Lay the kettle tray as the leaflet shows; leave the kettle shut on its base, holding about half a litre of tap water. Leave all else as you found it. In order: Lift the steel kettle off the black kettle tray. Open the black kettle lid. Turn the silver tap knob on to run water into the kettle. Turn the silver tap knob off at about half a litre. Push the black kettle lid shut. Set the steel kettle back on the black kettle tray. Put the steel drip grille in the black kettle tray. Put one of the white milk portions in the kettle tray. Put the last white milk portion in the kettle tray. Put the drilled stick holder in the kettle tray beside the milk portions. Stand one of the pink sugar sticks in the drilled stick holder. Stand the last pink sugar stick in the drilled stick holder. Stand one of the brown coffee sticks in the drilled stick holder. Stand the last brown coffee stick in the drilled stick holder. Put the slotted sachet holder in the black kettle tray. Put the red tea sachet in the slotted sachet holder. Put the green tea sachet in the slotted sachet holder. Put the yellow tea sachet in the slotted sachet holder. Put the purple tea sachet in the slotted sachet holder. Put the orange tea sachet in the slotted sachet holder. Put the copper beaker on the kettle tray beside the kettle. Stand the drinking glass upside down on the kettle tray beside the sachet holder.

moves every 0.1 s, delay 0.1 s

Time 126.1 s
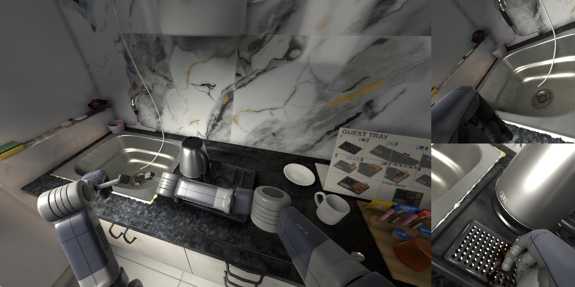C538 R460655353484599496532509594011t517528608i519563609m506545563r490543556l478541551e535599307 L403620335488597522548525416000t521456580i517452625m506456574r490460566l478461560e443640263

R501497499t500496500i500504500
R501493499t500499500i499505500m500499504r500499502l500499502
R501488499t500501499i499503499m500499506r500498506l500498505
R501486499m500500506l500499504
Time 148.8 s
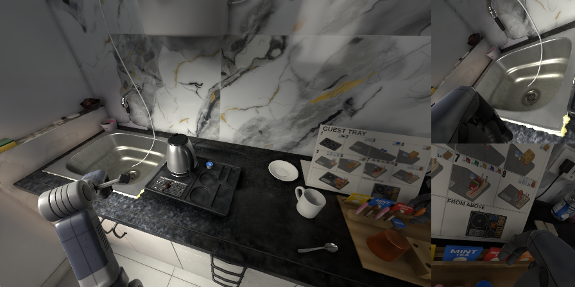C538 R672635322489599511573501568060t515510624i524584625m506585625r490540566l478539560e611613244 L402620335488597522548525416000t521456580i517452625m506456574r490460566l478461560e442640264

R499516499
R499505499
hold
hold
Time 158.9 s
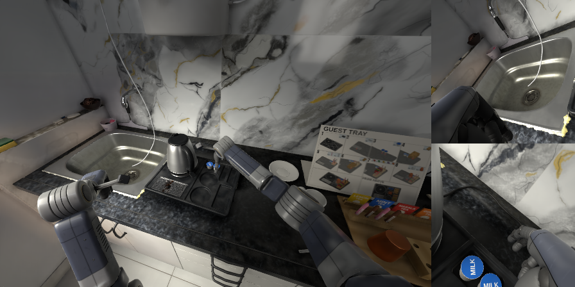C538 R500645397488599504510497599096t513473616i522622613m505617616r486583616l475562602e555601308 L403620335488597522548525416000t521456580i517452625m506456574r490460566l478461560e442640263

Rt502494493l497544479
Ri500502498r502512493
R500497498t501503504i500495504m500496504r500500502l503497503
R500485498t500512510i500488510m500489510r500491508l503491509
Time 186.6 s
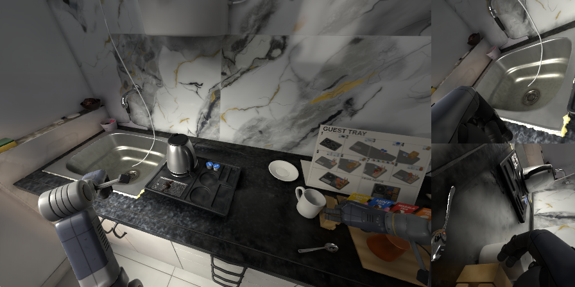C538 R608640320509586549406491534053t515513624i524581625m506581625r490540566l479539560e592630233 L403620335488597522548525416000t521456580i517452625m506456574r490460566l478461560e442640264

R500509504
R500506502
R500503501
hold
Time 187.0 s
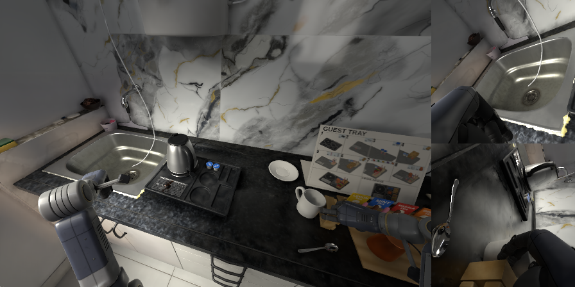C538 R608644322510586549406491534053t515513624i524581625m506581625r490540566l479539560e591631234 L403620335488597522548525416000t521456580i517452625m506456574r490460566l478461560e442640264

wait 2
Rt500505500i500495500m500495500
hold
Rt500505500i500495500m500495500
Rt500504500i500495500m500495500
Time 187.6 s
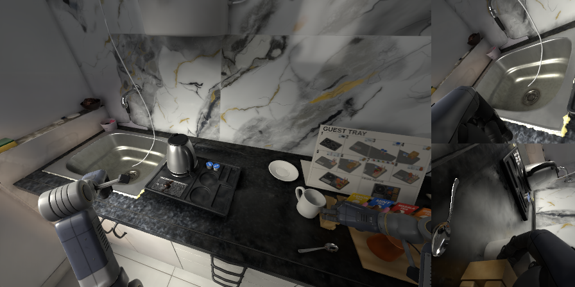C538 R608644323510586549406491534046t515516625i524577625m506577625r490540566l479539560e591631234 L403620335488597522548525416000t521456580i517452625m506456574r490460566l478461560e442640264

Rt500504500i500495500m500495500
Rt500499500i500501500m500495500
Rt500507498i500497499m500498499
Rt502523494i499489498m500492497r500500497l500500498
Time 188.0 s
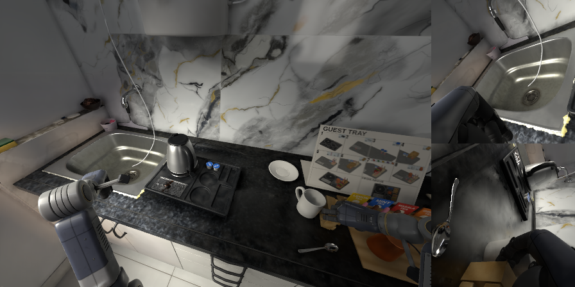C538 R608644323510586550406491534041t515518625i524574626m506573625r490540566l479539560e591631234 L403620335488597522548525416000t521456580i517452625m506456574r490460566l478461560e442640264

Rt503537488i498482496m500485494
Rt503538487i498480495m500483494r500500497l501500497
Rt503537486i498478494m499482493r500500497
Rt505537486m499483494r500500497l501500498
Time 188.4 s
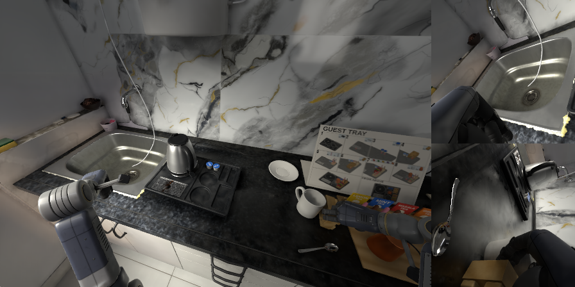C538 R608644322510586549406491534035t514522624i524574625m507571625r490540563l479539557e591631234 L403620335488597521548525416000t521456580i517452625m506456574r490460566l478461560e442640264

Rr500500497l500500498
Rr500500497l500500498
R500498500
R500495500i497478494r500501498l500501498
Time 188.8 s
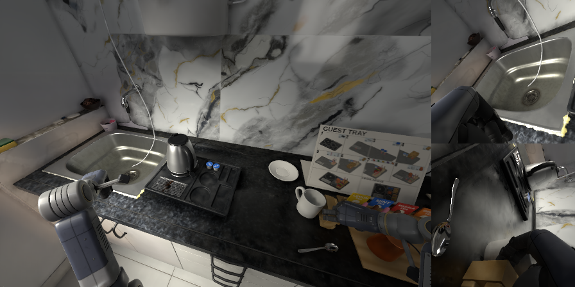C538 R608644322510586549406491534035t514522624i524574625m507570625r490540560l479539555e591631234 L403620335488597522548525416000t521456580i517452625m506456574r490460566l478461560e442640264

R500492499
R499491497
R500489497r499501498l500501498
R500486497
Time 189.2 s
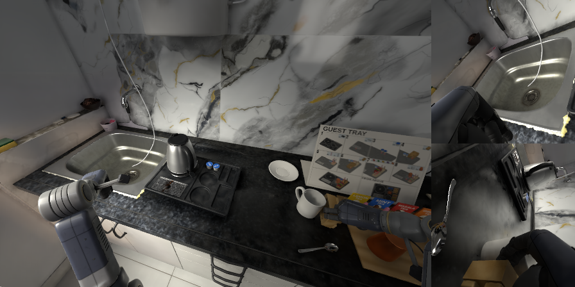C538 R608642322510586549406491534035t515522624i524574625m507570625r491540558l479540553e592630234 L403620335488597522548525416000t521456580i517452625m506456574r490460566l478461560e442640264

R500481497
R500475498t506538486r500502499e514490500
R500468499
R500461499
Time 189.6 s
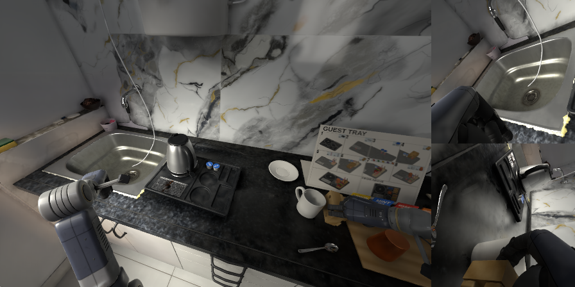C538 R609634322510586549406491534035t515522624i524574625m507570625r490542556l478541551e596627235 L403620335488597521548525416000t521456580i517452625m506456574r490460566l478461560e442640264

R498457499
R498456499
R493458500501500502500e519481507
R485462502502499505500e514485507
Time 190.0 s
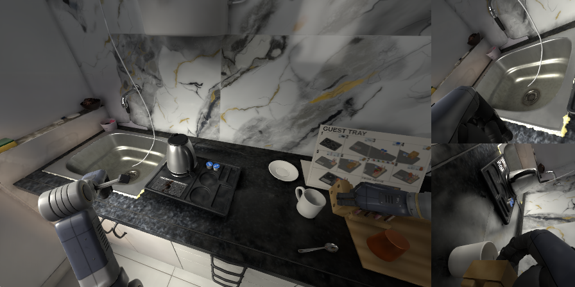C538 R609616322510587549406491534035t516522624i524574625m506569625r490543556l478541551e605620238 L403620335488597522548525416000t521456580i517452625m506456574r490460566l478461560e442640264

R475473503503499508500e503497507
R466490504505499511500e489512505
R461504506505498512500e479522502
R461513506505498512500e472526500
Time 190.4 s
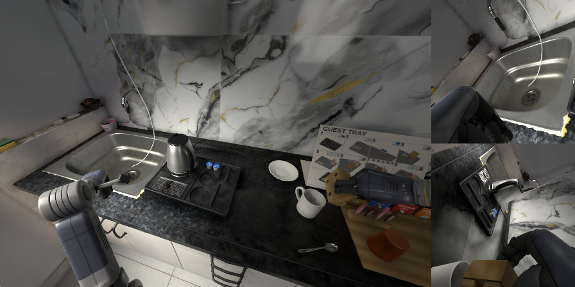C538 R598605323499585553408479532035t516522624i523574625m506569625r490543556l478541551e606618240 L402620335488597522548525416000t521456580i517452625m506456574r490460566l478461560e442640264

R462517505505498512500t503538485m499485494l500501500e468528499
R463518505505498512500e465527498
R463519505505498512500e462525498
R463519505505499512500e459522497
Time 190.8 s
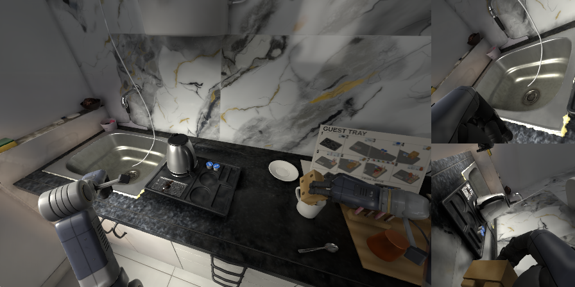C538 R581612327482579558412460527035t516522624i523574625m506569625r490543556l478542551e593630240 L403620335488597521548525416000t521456580i517452625m506456574r490460566l478461560e442640264

R463518505504499512500
R463518505504498512500
R463519505505498512500
R463519506505498512500
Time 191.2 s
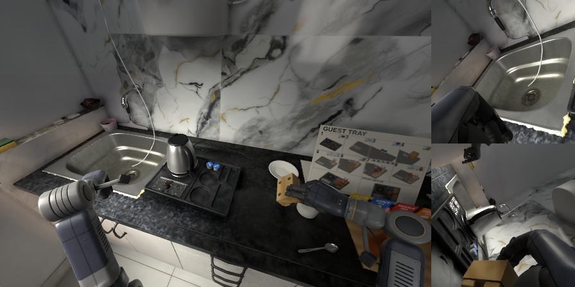C538 R564620329467571562421443522035t516522624i523574625m506569625r490543556l478542551e575639239 L403620335488597522548525416000t521456580i517452625m506456574r490460566l478461560e442640264

R463519505504498512500
R464519505504498512500
R464519505505498512500
R465521505505498512500
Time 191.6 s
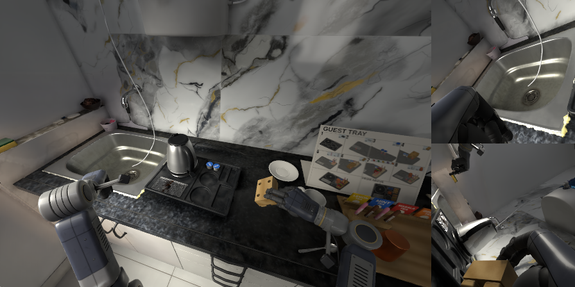C538 R548629332453559565432428516035t516522624i523574625m506569625r490543556l478542551e555643237 L403620335488597521548525416000t521456580i517452625m506456574r490460566l478461560e442640263

R473524504503499509500
R486526501
R497521499501500501500
hold
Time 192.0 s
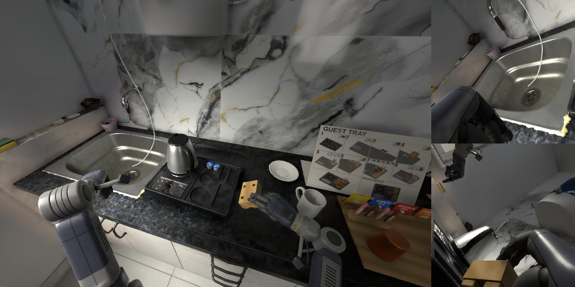C538 R536639335445550567442420512035t516522624i523574625m506569625r490543556l478542551e543642236 L403621335488597521548525416000t521456580i517452625m506456574r490460566l478461560e443640263

R501501499
hold
hold
hold
